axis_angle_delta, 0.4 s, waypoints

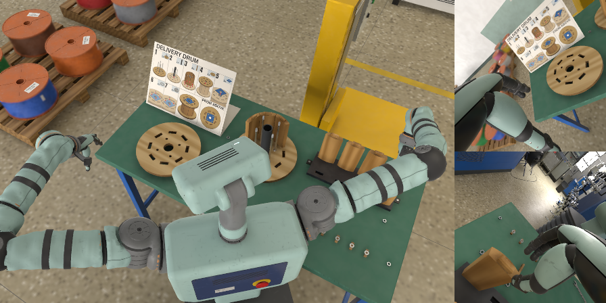R 217 -625 217, 0 0 -100, -80 60 0, 35, tips 12 16 104, 18 63 105, 3 63 105. L 398 378 347, 0 0 -100, -94 34 0, 81, tips 13 10 103, 18 -89 104, 3 -90 105. Base. Camera -323 62 1289, 57 -9 -82, -18 -98 -1

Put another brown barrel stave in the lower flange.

right position: -0.9 -0.9 -0.7; rotation: -0.14 0.12 -0.98 3.1; gripper: 3.5; thumb: 0.0 0.0 0.0; index: 0.0 0.0 0.0; middle: 0.0 0.0 0.0
left position: 0.1 0.0 0.0
base: 0.0 0.0 0.0
